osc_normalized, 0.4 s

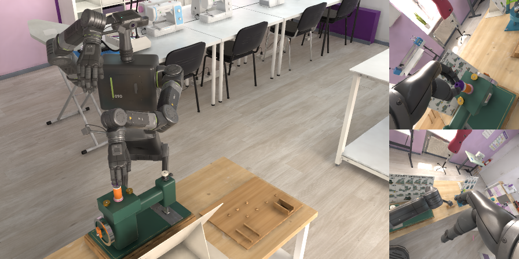R 504 7 667, 0 1 -100, 100 0 0, 96, tips 15 -12 123, 21 106 124, 4 106 125, -13 107 122, -28 104 102. L 676 85 364, 0 0 -100, -96 -27 0, 13, tips 17 -33 125, 24 -61 125, 6 -61 126, -10 -43 56, -22 -41 51. Base. Camera 1805 440 1280, -85 -5 -52, -6 100 -1

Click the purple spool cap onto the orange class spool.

[0.000, 0.000, 0.000, 0.000, 0.000, 0.000, -1.00, 0.000, 0.000, 0.000, 0.000, 0.000, 0.000, 0.000, 0.000, 0.000, 0.000, 0.000, 0.000, 0.000, 0.000, 0.000, -0.003, 0.002, -0.060, 0.000, 0.000, 0.000, 1.00, 0.000, 0.000, 0.000, 0.000, 0.000, 0.000, 0.000, 0.000, 0.000, 0.000, 0.000, 0.000, 0.000, 0.000, 0.000, 0.000, 0.000, 0.000]
